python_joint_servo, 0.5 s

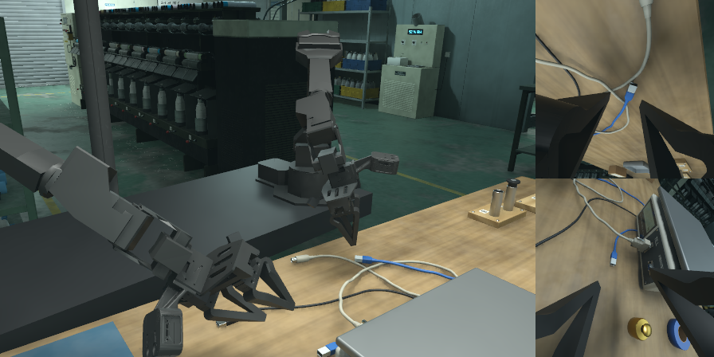R joints 35 24 95 58 20 56, 511 -85 91, 44 66 -61, 76 9 64, 59. L joints 45 16 99 -22 63 92, 407 216 62, 28 19 -94, -60 80 -2, 36. Camera 866 -410 432, -71 63 -32, 66 75 1
right.servo_j([0.607, 0.421, 1.650, 1.007, 0.352, 0.984])
right.gripper.move(0.059)
left.servo_j([0.790, 0.280, 1.734, -0.385, 1.091, 1.609])
left.gripper.move(0.036)

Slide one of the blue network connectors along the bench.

left.servo_j([0.772, 0.271, 1.764, -0.374, 1.096, 1.605])
